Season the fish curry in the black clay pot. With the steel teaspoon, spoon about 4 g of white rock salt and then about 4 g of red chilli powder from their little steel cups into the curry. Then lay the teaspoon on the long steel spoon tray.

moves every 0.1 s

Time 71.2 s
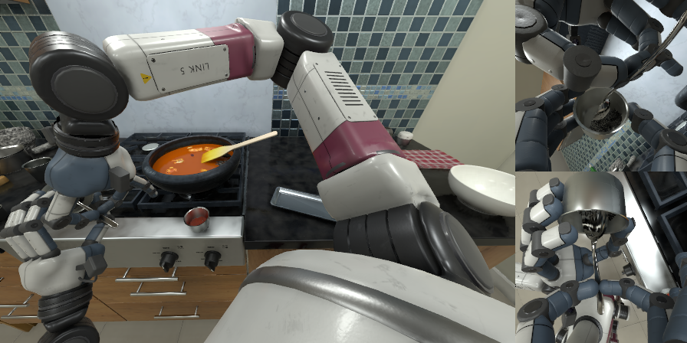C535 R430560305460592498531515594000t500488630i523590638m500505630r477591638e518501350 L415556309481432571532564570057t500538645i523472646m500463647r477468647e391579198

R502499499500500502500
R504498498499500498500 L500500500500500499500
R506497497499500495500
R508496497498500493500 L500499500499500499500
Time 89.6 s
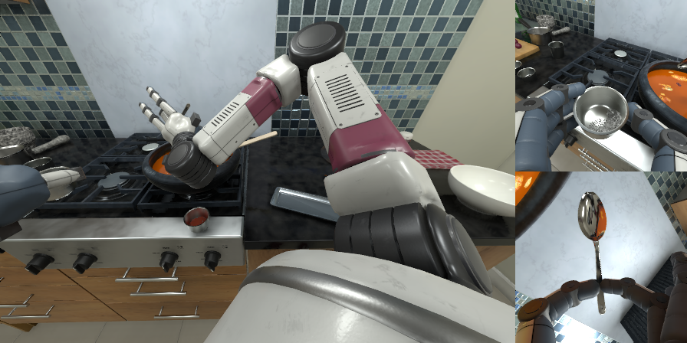C535 R446538376460487591431438461000t500489629i523587641m500507632r477587640e529504354 L408546312456540580587499548057t500538645i523472646m500463647r477468647e391565213

hold
hold
hold
hold
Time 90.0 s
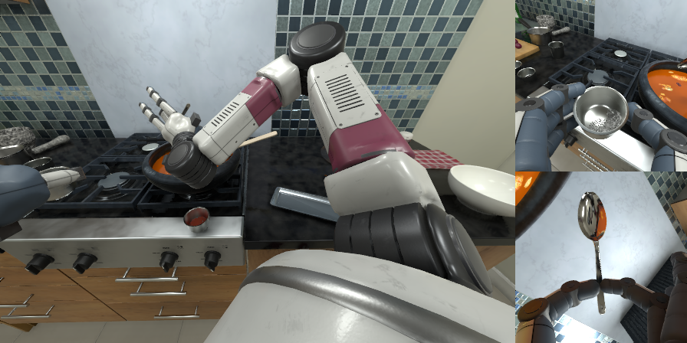C535 R446538376460487591431438461000t500489629i523587641m500507632r477587640e529504354 L408546312456540580587499548057t500538645i523472646m500463647r477468647e391565213

hold
hold
hold
hold
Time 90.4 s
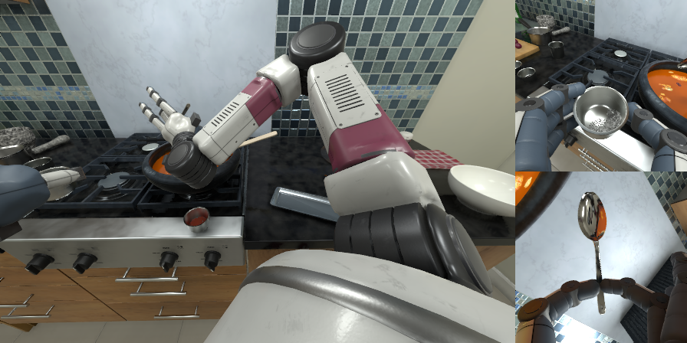C535 R446538376460487591431438461000t500489629i523587641m500507632r477587640e529504354 L408546312456540580587499548057t500538645i523472646m500463647r477468647e391565213

hold
hold
hold
hold
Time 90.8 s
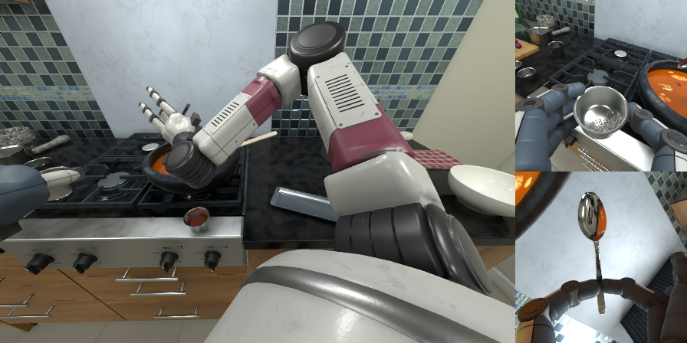C535 R446538376460487591431438461000t500489629i523587641m500507632r477587640e529504354 L408546312456540580587499548057t500538645i523472646m500463647r477468647e391565213

hold
hold
hold
hold
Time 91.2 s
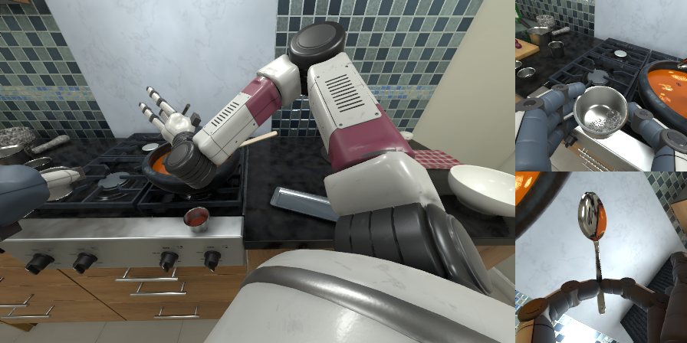C535 R446538376460487591431438461000t500489629i523587641m500507632r477587640e529504354 L408546312456540580587499548057t500538645i523472646m500463647r477468647e391565213

hold
hold
hold
hold
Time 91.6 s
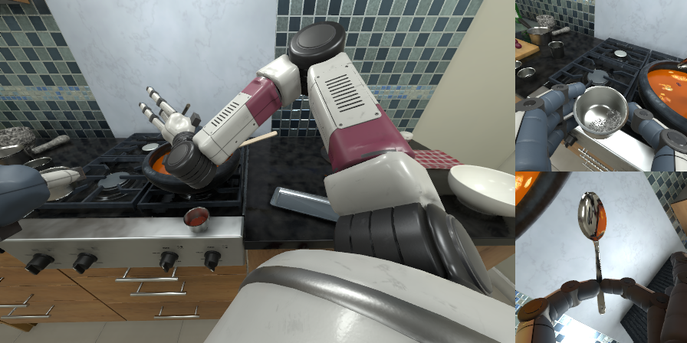C535 R446538376460487591431438461000t500489629i523587641m500507632r477587640e529504354 L408546312456540580587499548057t500538645i523472646m500463647r477468647e391565213

hold
hold
hold
hold
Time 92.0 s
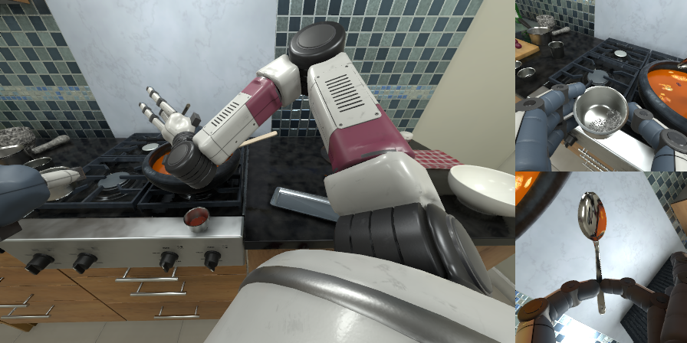C535 R446538376460487591431438461000t500489629i523587641m500507632r477587640e529504354 L408546312456540580587499548057t500538645i523472646m500463647r477468647e391565213

hold
hold
hold
hold
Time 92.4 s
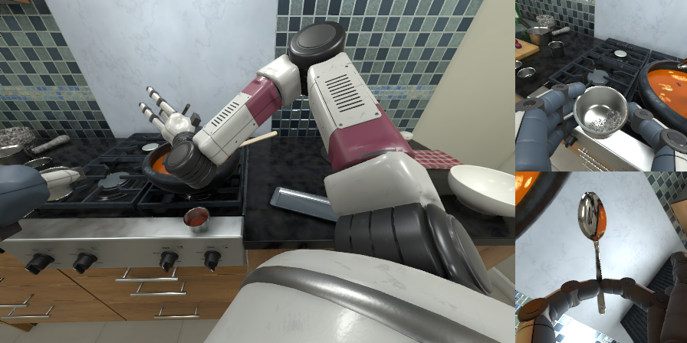C535 R446538376460487591431438461000t500489629i523587641m500507632r477587640e529504354 L408546312456540580587499548057t500538645i523472646m500463647r477468647e391565213

hold
hold
hold
hold
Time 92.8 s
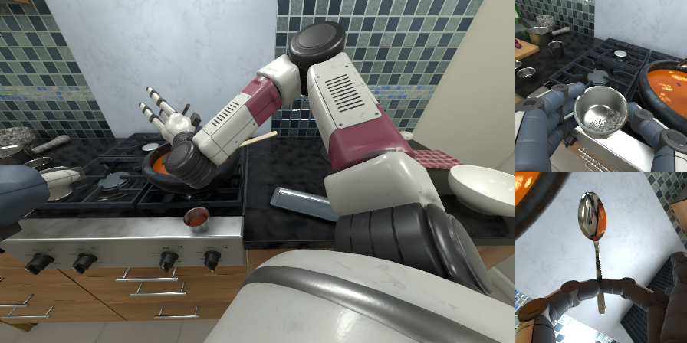C535 R446538376460487591431438461000t500489629i523587641m500507632r477587640e529504354 L408546312456540580587499548057t500538645i523472646m500463647r477468647e391565213

hold
hold
hold
hold
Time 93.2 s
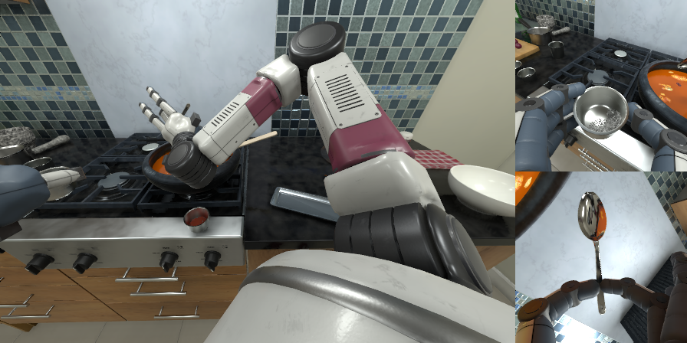C535 R446538376460487591431438461000t500489629i523587641m500507632r477587640e529504354 L408546312456540580587499548057t500538645i523472646m500463647r477468647e391565213

hold
hold
hold
hold
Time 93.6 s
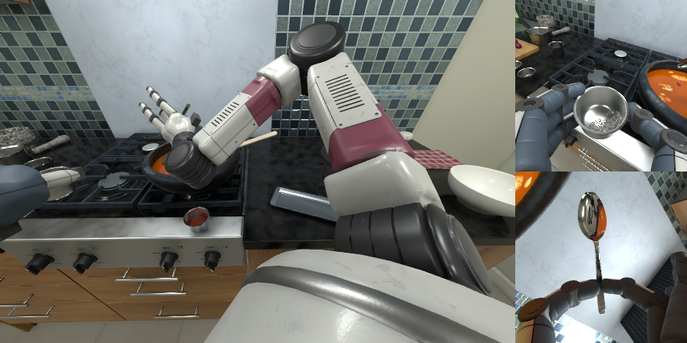C535 R446538376460487591431438461000t500489629i523587641m500507632r477587640e529504354 L408546312456540580587499548057t500538645i523472646m500463647r477468647e391565213

hold
hold
hold
R500500498498502501500 L500500500500500501500
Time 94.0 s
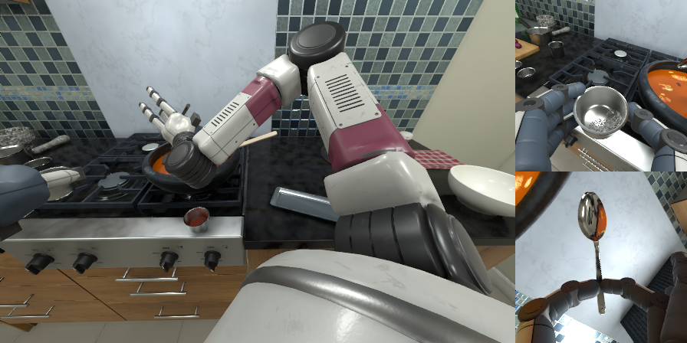C535 R446538376461487591431438462000t500489629i523587641m500507632r477587640e529504354 L407546312456540580587499549057t500538645i523472646m500463647r477468647e391565213

R500499496496504502500 L501501500501500503500
R500499492492507504500e490501500 L502502499503500507500
R500498488488510506500e485500498 L502504499504500510500e500508495
R499497486485512508500e479491491 L502504499505500513500e499509494
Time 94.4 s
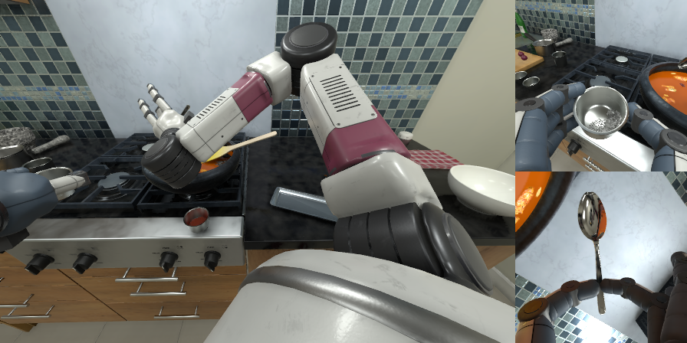C535 R446537372472498596433429479000t500489629i523587641m500507632r477587640e524504353 L408547312452531582587507549057t500538645i523472646m500463647r477468647e391567211

R499497484483513508500e478482484 L502505498506500514500e499509493
R500496483482514509500e480477481 L503504498506500515500e499508492
R500496483482515509500e483477480 L504504499506500515500e500508492
R500497484482515509500e486478480 L504504499506500515500e500509492
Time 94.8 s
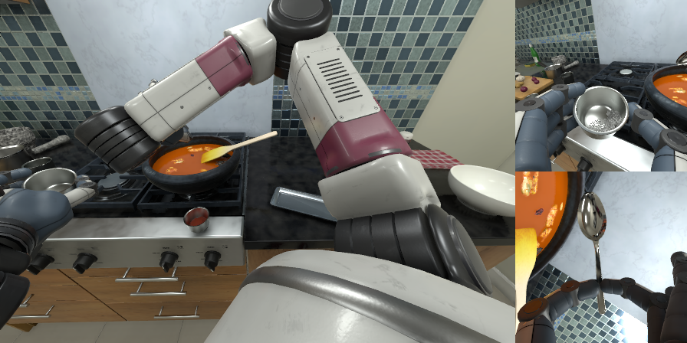C535 R446536365491521597442420512000t500489629i523587641m500507632r477587640e516496346 L409548311447512584584522550057t500538645i523472646m500463647r477468647e391570208

R500497485481515509500e490479480 L503505499506500515500e500510491
R500497485481515509500e493480480 L503505499506500515500e500509491
R501497484481515509500e495481480 L503504499506500516500e500508491
R501498483482514509500e497482481 L502505499506500516500e500509491
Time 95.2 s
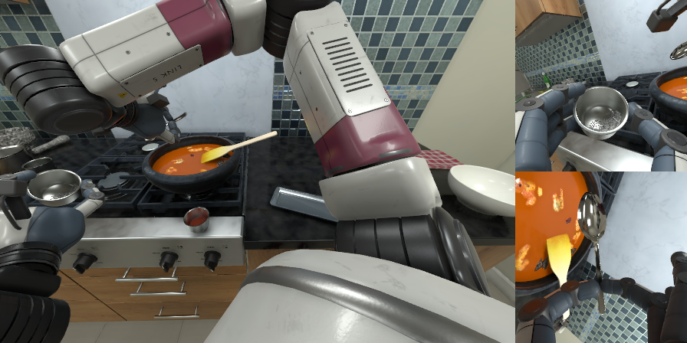C535 R447536358508547588459421545000t500489629i523587641m500507632r477587640e513487338 L411550311446492584577537553057t500538645i523472646m500463647r477468647e391574205

R500498482482514509500e498488486 L502505499506500515500e500509491
R501500478482514508500 L503504499506501515500e500508492
R502503474483514508500 L503505499506500516500
R502505470484513508500 L502505499506500516500
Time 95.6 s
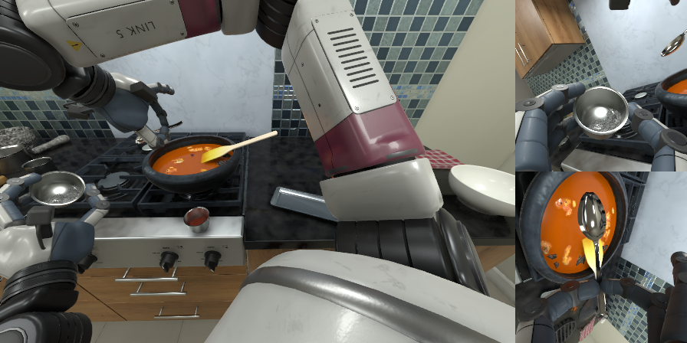C535 R448537347517568571480432570000t500489629i523587641m500507632r477587640e512484334 L412551310450473582567549556057t500538645i523472646m500463647r477468647e391577201

R502506465484513508500 L502504499507500515500
R503508461483513508500 L502504499507500515500
R504511458483513508500 L502504499506500516500
R504513455483514508500 L502504499506500516500
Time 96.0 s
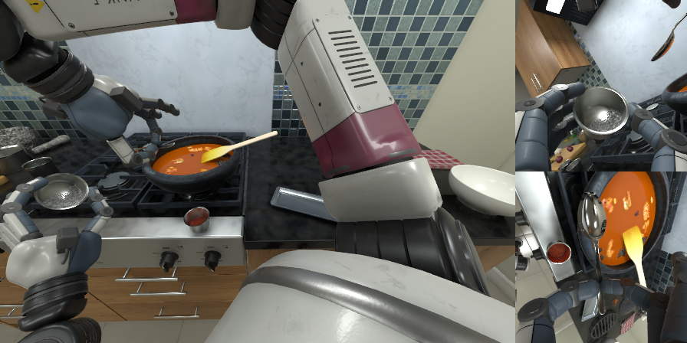C535 R449541329519585549503450587000t500489629i523587641m500507632r477587640e511484333 L413553310458455579554557561057t500538645i523472646m500463647r477468647e391579199

R504513452483514508500 L502504499506500515500e501505495
R504514451483513508500 L502505499505501514500e502504496
R505514452483513508500 L501504499505500514500
R504514454484513508500e501507508 L502504500505500513500
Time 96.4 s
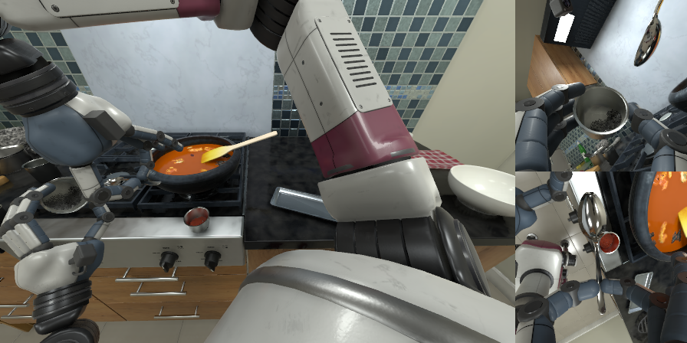C535 R451547308515596523525473593000t500489629i523587641m500507632r477587640e511485334 L414554309470441575542562566057t500538645i523472646m500463647r477468647e392580198

R501513459485512506500 L502503500505500512500
R494510472488508503500 L501502500504500509500
R488506486491505499500 L500500500502500505500
R482503498494503496500
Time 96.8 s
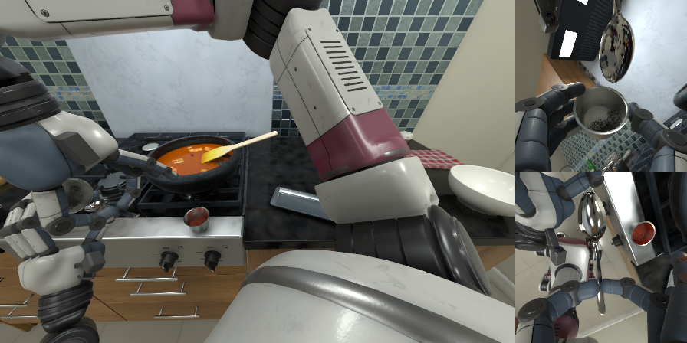C535 R448550298515599507536488592000t500489629i523587641m500507632r477587640e508488336 L415555309477435572535564569057t500538645i523472646m500463647r477468647e391580198

R479502506496501494500e479505493 L500501500
R478500508497500493500e478505491
R481500508497500494500e479506492
R486500506498500496500
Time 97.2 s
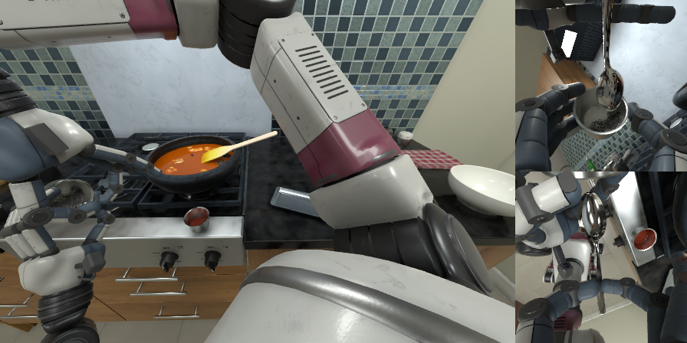C535 R439550301525597502536489593000t500489629i523587641m500507632r477587640e499490332 L415555309477435572535564569057t500538645i523472646m500463647r477468647e392580198

R492500504499500498500
R497500501500500499500
hold
hold
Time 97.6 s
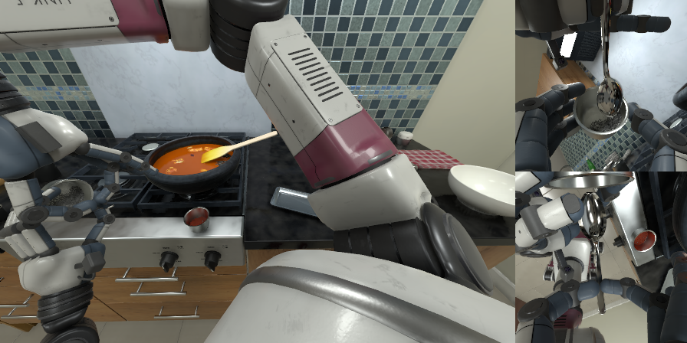C535 R438550301526597501536489593000t500489629i523587641m500507632r477587640e496491332 L415555309477435572535564569057t500538645i523472646m500463647r477468647e392580198

R500500501
hold
hold
hold
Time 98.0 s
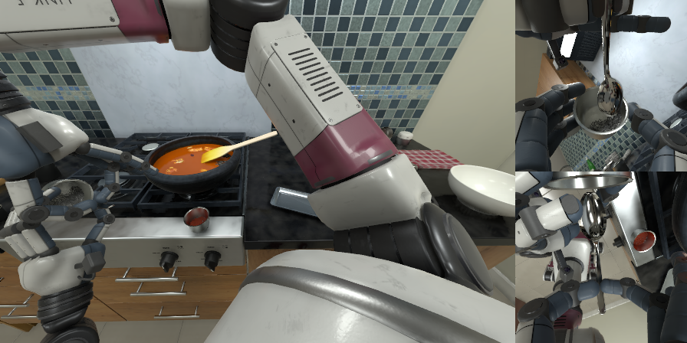C535 R438550301526597501536489593000t500489629i523587641m500507632r477587640e496491332 L415555309477435572535564569057t500538645i523472646m500463647r477468647e392580198

hold
R497499501499499497500 L500500500501500502500
R493499502497498494500 L500501500502500503500
R491500503497499493500 L499501500501500503500
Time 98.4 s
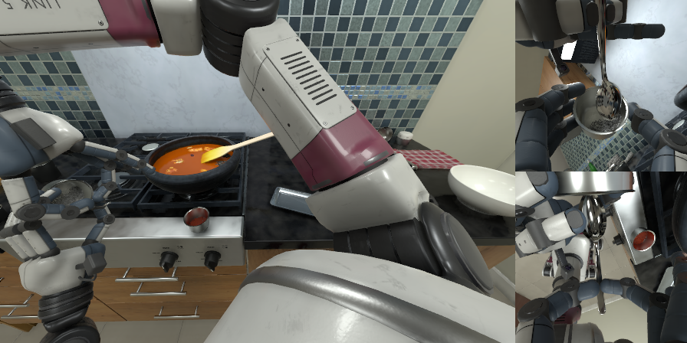C535 R436550302531595499533490594000t500489629i523587641m500507632r477587640e493493331 L415556309478433571533564570057t500538645i523472646m500463647r477468647e392580198

R492500503498500495500 L499501501501500503500
R493499502499500497500
R493499502
R493500503
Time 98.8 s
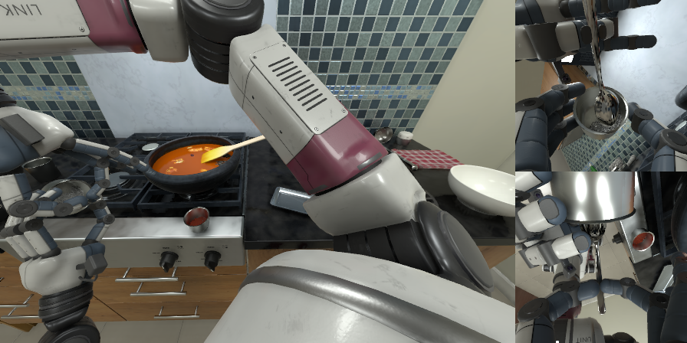C535 R433550303535594498533490594000t500489629i523587641m500507632r477587640e489495329 L415556309480432571532564570057t500538645i523472646m500463647r477468647e392580198

R493500503
R493499503500500500500
R493499502
R494499502
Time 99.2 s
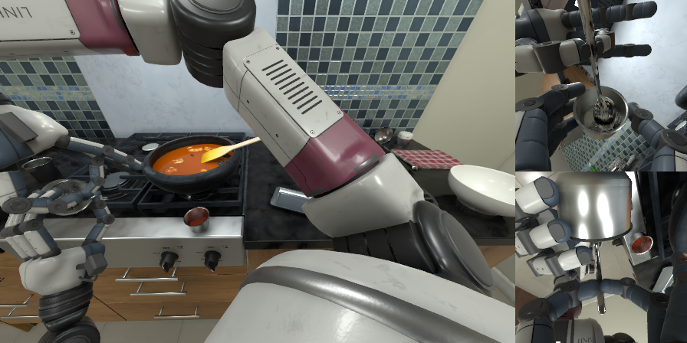C535 R430550304535594498533490594000t500489629i523587641m500507632r477587640e486496327 L415556309480432571532564570057t500538645i523472646m500463647r477468647e392580198

R495499502
R496499502
hold
R500501500501500502500
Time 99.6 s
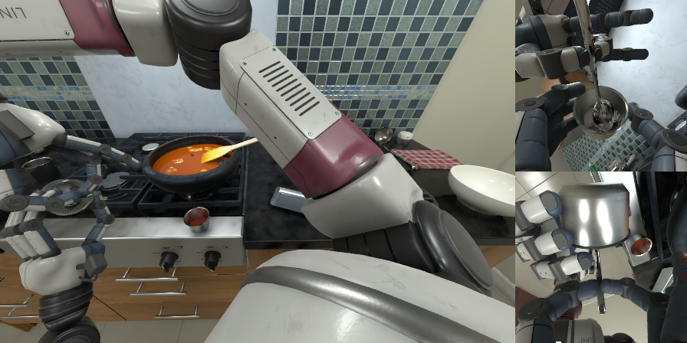C535 R429549305535594498533490594000t500489629i523587641m500507632r477587640e485497327 L415556309480432571532564570057t500538645i523472646m500463647r477468647e392580198

R501503499502500504500
R503505499503500507500
R504506499503500510500
R505508498504500512500
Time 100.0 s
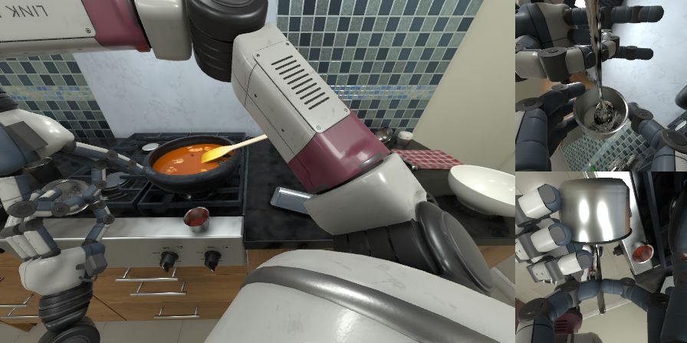C535 R430552304524597502534489593000t500489629i523587641m500507632r477587640e490494329 L415556309480432571532564570057t500538645i523472646m500463647r477468647e391580198

R505509498505500513500
R504509498505500513500
R503508499505500513500
R502507500505500513500
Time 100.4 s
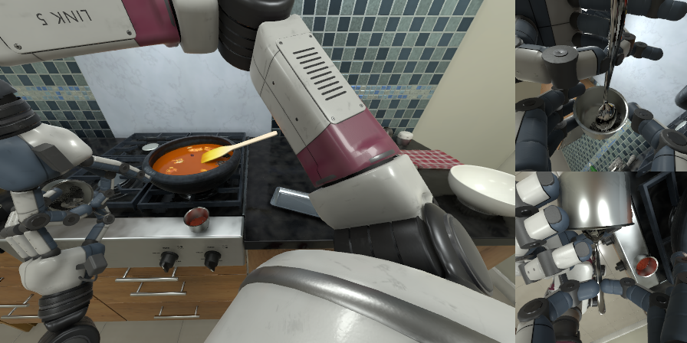C535 R431556304505599510536489593000t500489629i523587641m500507632r477587640e498491333 L415556309480432571532564570057t500538645i523472646m500463647r477468647e391580198

R502507499505500513500
R502507499505500513500
R501505500505500514500 L500500500500500499500
R500504500505500514500
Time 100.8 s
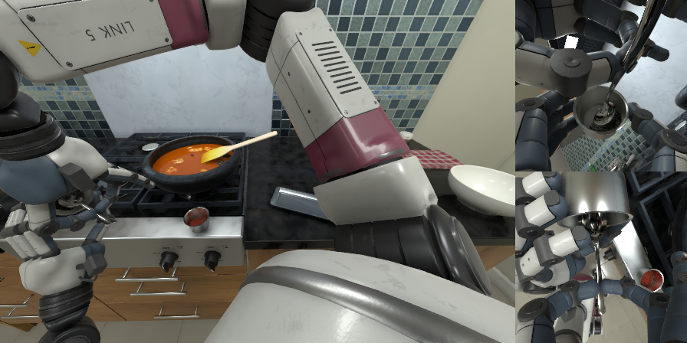C535 R431558304485597517538490592000t500489629i523587641m500507632r477587640e505488335 L415556309480432571532564570057t500538645i523472646m500463647r477468647e392580198

R500504500505500513500 L500499500499500499500
R500503500504500511500 L500499499499500499500
R499502500504500510500
R499501500503500507500 L501500500500500499500
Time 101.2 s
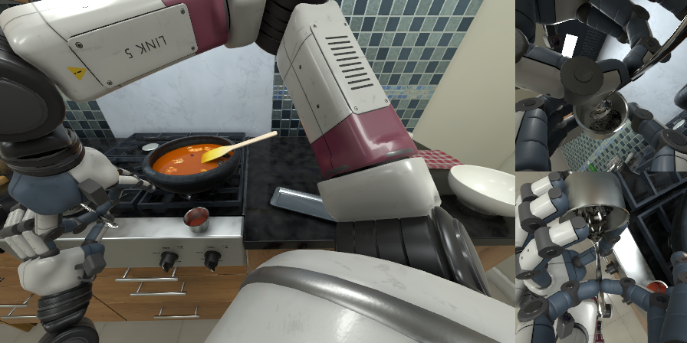C535 R430560304470592523540490591000t500489629i523587641m500507632r477587640e510486335 L414555309479433571533564570057t500538645i523472646m500463647r477468647e391579198

R500500500501500504500
R502499500500500500500 L500499500500500499500
R504498499499500497500 L500499500499500499500
R506496497498500494500
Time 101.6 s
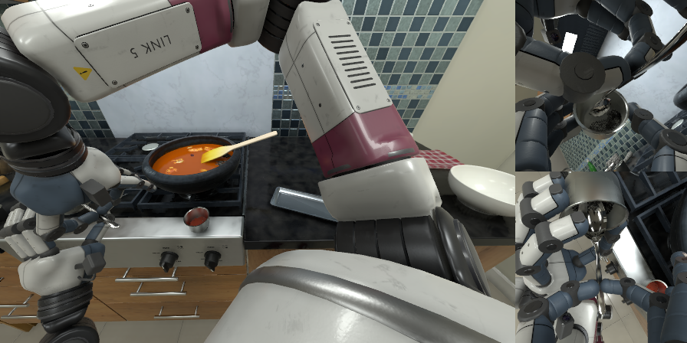C535 R431559304471593523540490591000t500489629i523587641m500507632r477587640e511486335 L415555309478434572534564569057t500538645i523472646m500463647r477468647e391580198

R508495497496501491500 L500500500500500499500
R510493497495501488500
R509492497495500487500
R506494497497499491500
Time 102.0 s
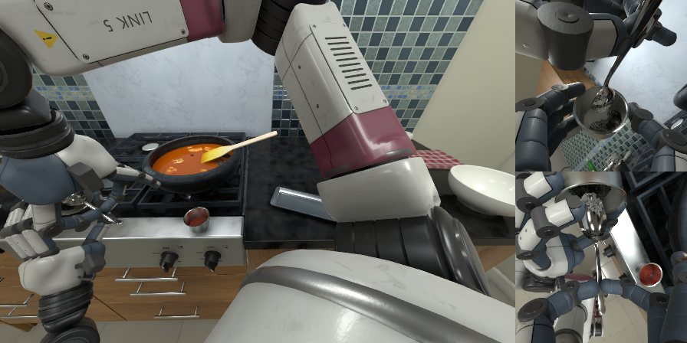C535 R436556302486598517539490592000t500489629i523587641m500507632r477587640e510486335 L415555309477434572534563569057t500538645i523472646m500463647r477468647e392580198

hold
L500499500
hold
hold
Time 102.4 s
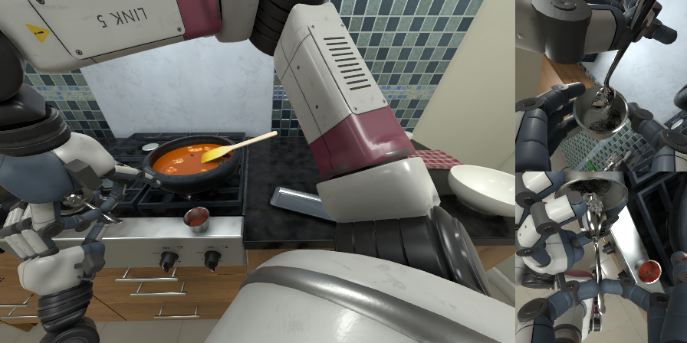C535 R436556302488598516538489592000t500489629i523587641m500507632r477587640e509486335 L415555309477434572534563569057t500538645i523472646m500463647r477468647e391580198

hold
hold
hold
hold
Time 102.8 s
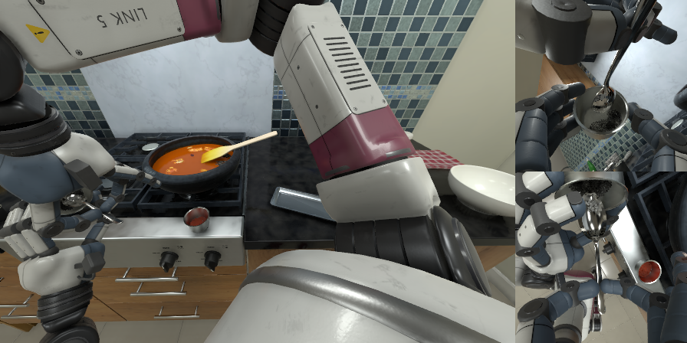C535 R436556302488598516538489592000t500489629i523587641m500507632r477587640e509486335 L415555309477434572534563569057t500538645i523472646m500463647r477468647e391580198

hold
hold
hold
hold
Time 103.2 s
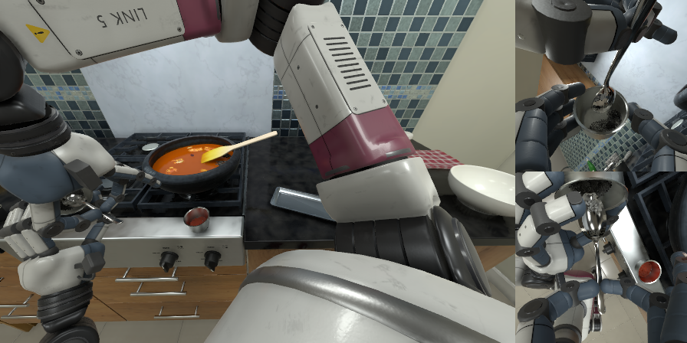C535 R436556302488598516538489592000t500489629i523587641m500507632r477587640e509486335 L415555309477434572534563569057t500538645i523472646m500463647r477468647e391580198

hold
hold
hold
hold
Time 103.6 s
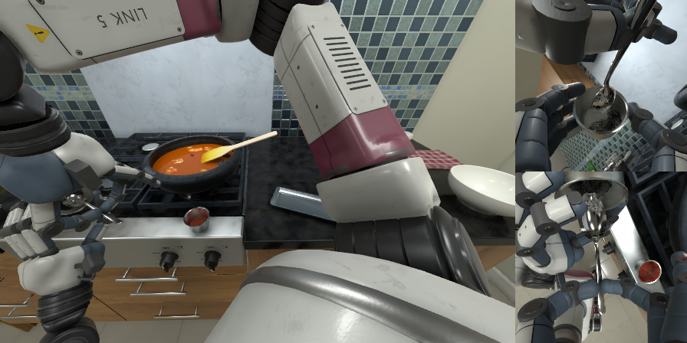C535 R436556302488598516538489592000t500489629i523587641m500507632r477587640e509486335 L415555309477434572534563569057t500538645i523472646m500463647r477468647e391580198

hold
hold
hold
hold
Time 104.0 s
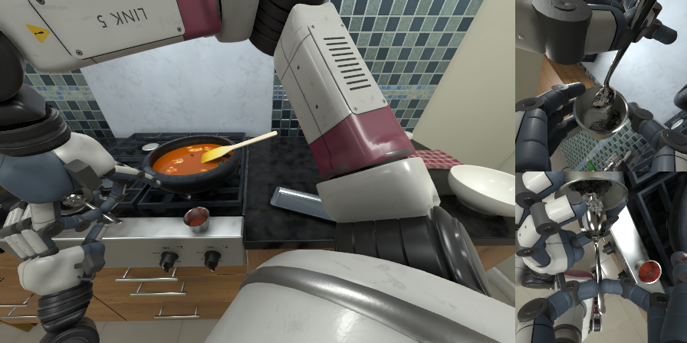C535 R436556302488598516538489592000t500489629i523587641m500507632r477587640e509486335 L415555309477434572534563569057t500538645i523472646m500463647r477468647e391580198

hold
hold
R500497500497500493500
R501493500494500485500
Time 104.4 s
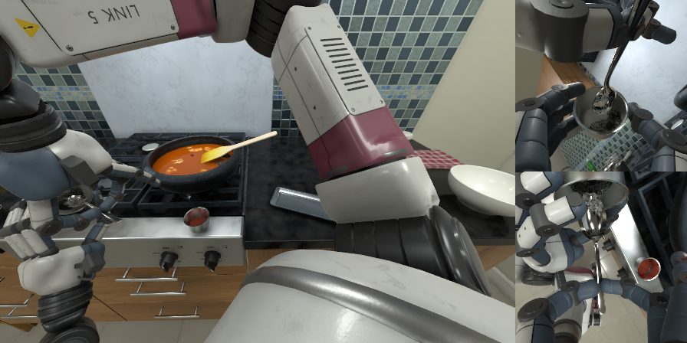C535 R436555302494599514537489592000t500489629i523587641m500507632r477587640e508487335 L415555309477434572534563569057t500538645i523472646m500463647r477468647e391580198

R499492500493501482500 L499501500
R498493500494500483500
R498493500494500484500 L500500500500500501500
R497493501494500485500
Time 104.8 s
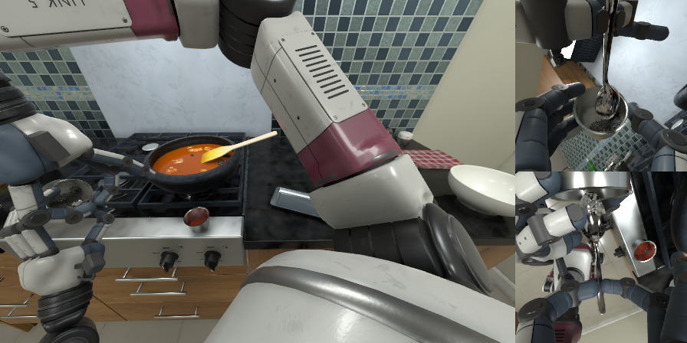C535 R436552302519598504535489593000t500489629i523587641m500507632r477587640e498490332 L415555309478434572534564569057t500538645i523472646m500463647r477468647e391580198

R497494502495500487500
R497496502496500489500
R497497501496500491500
R497497501497500493500
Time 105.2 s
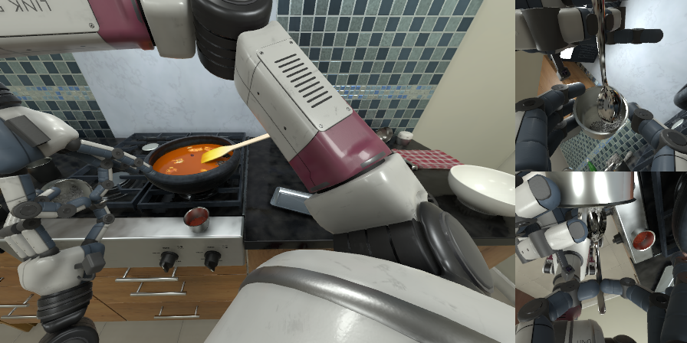C535 R435550302534594498533490594000t500489629i523587641m500507632r477587640e491494330 L415555309478434572534564569057t500538645i523472646m500463647r477468647e391580198

R498499501499500496500
R499500500500500498500
R499500500 L501500500
R498500501
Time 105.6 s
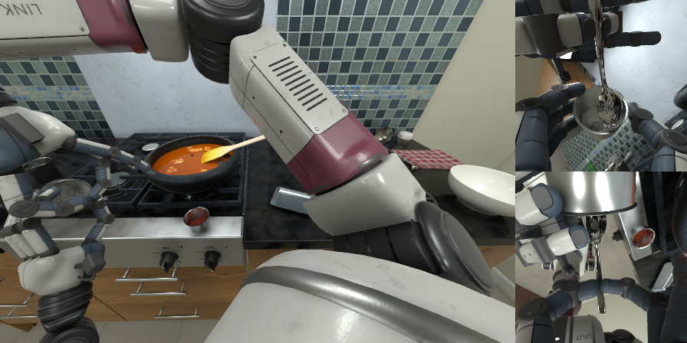C535 R434550303537593497533490594000t500489629i523587641m500507632r477587640e489495329 L415555309478434572534564569057t500538645i523472646m500463647r477468647e391580198

R497501502
R496500502
R495500502
R494500502
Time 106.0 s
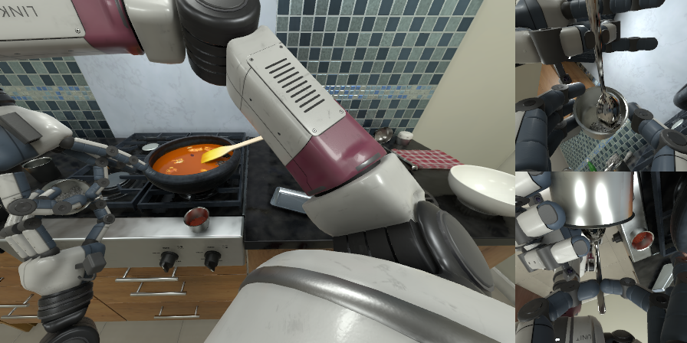C535 R432550303537593497533490594000t500489629i523587641m500507632r477587640e487495328 L415555309478434572534564569057t500538645i523472646m500463647r477468647e391580198

R493500502
R492499503
R492499503
R493499503
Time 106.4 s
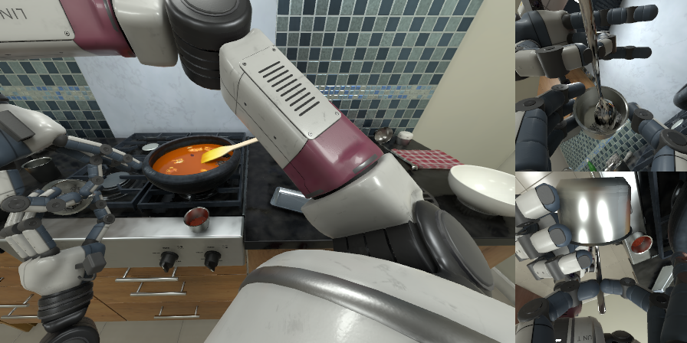C535 R429549305537593497533490594000t500489629i523587641m500507632r477587640e485497327 L415555309478434572534564569057t500538645i523472646m500463647r477468647e391580198

R495499502
hold
R500500500
hold
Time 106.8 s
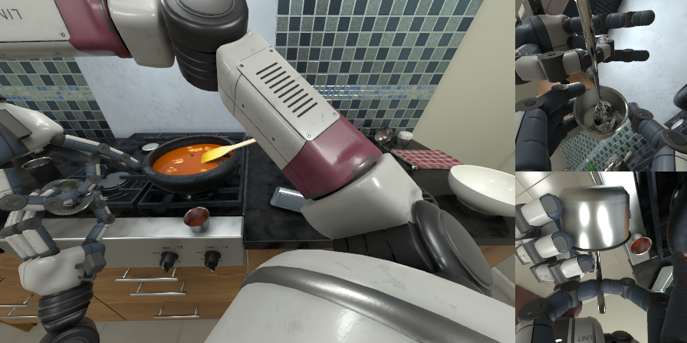C535 R428549305537593497533490594000t500489629i523587641m500507632r477587640e484497326 L415555309478434572534564569057t500538645i523472646m500463647r477468647e391580198

hold
hold
hold
hold
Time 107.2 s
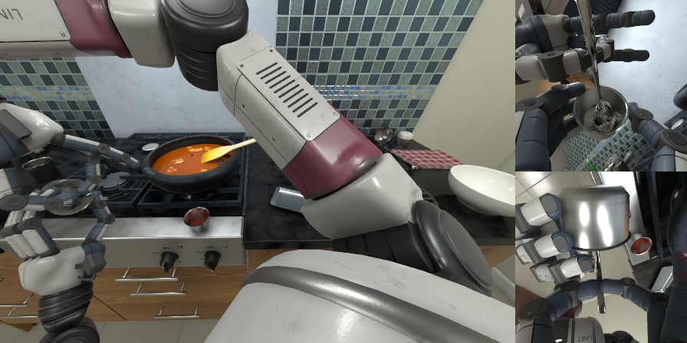C535 R428549305537593497533490594000t500489629i523587641m500507632r477587640e484497326 L415555309478434572534564569057t500538645i523472646m500463647r477468647e391580198

L500500500500500501500
R499501500500500501500
L500500500501500501500
R500501500501500501500 L500500500501500501500
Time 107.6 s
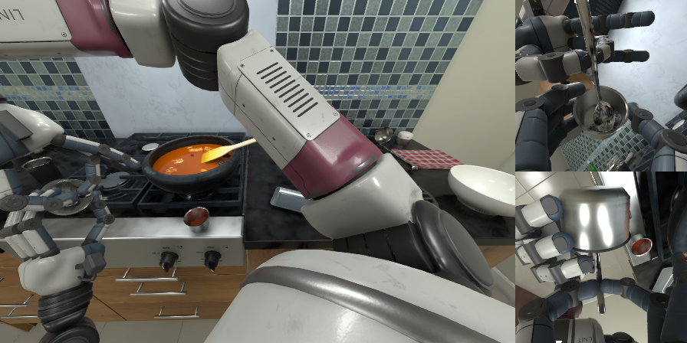C535 R428549305536593497533490594000t500489629i523587641m500507632r477587640e484497326 L415555309479433571533564570057t500538645i523472646m500463647r477468647e391579198

R500502500501500502500 L500501500501500502500
R501503500502500504500
R502505500503500507500 L500500500501500502500
R503506499503500509500 L500500500501500502500
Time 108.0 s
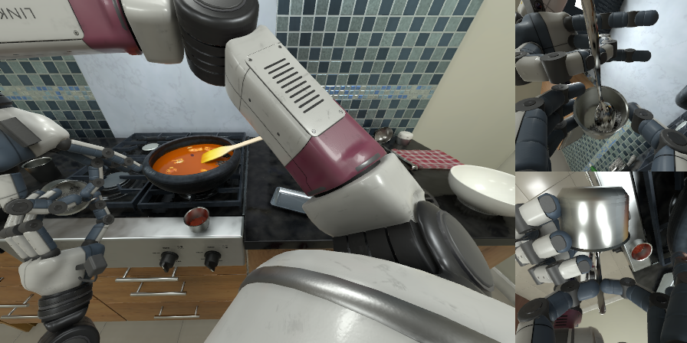C535 R429551305529596501534489593000t500489629i523587641m500507632r477587640e487495328 L414556309481432570531564571057t500538645i523472646m500463647r477468647e391579198

R504507498504500511500 L501501500501500503500
R504508498504500512500
R503508499504500512500 L500501500501500502500
R503509499505500512500
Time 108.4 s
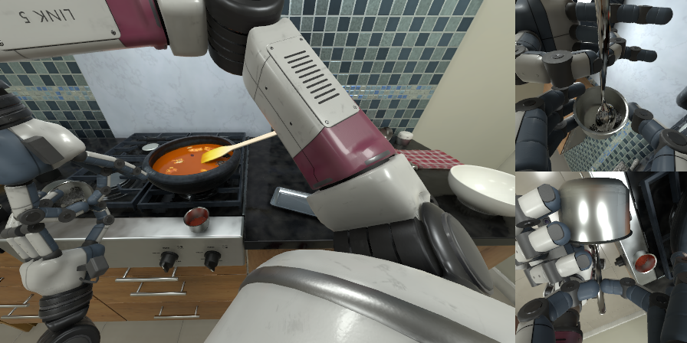C535 R430555304512599507536489593000t500489629i523587641m500507632r477587640e495492332 L415556309483430569529564571057t500538645i523472646m500463647r477468647e391579199

R502508499505500511500e517491504 L499500500500500501500
R502507499504500511500e517491503 L500500500500500501500
R502506499504500511500e516493504 L500500500
R502506500504500511500
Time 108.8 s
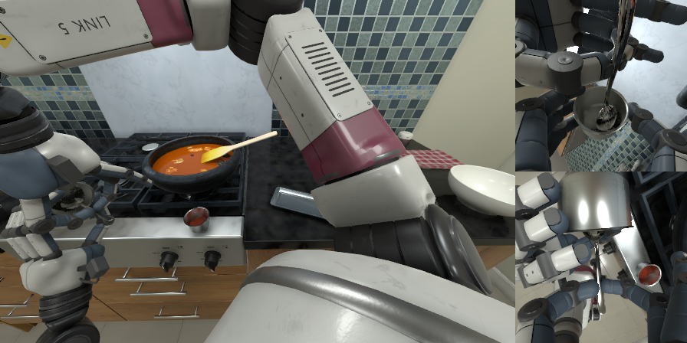C535 R430558304495599514537489592000t500489629i523587641m500507632r477587640e501489333 L415556309484430569528564571057t500538645i523472646m500463647r477468647e391579199

R501505500505500513500 L500499500500500499500
R501505499505500513500
R500504499505500513500
R499504500504500512500 L499500500499500499500
